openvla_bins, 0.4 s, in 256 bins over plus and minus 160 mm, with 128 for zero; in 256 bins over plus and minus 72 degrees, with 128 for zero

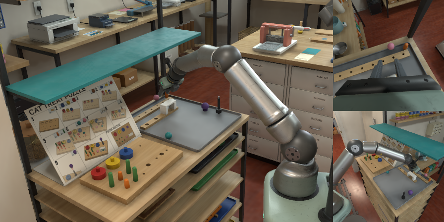R -13 -89 1853, -35 48 80, 79 -31 53, 34. Base. Camera 832, -5 -89 -44

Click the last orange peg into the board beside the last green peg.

142 115 194 128 128 128 79 128 128 128
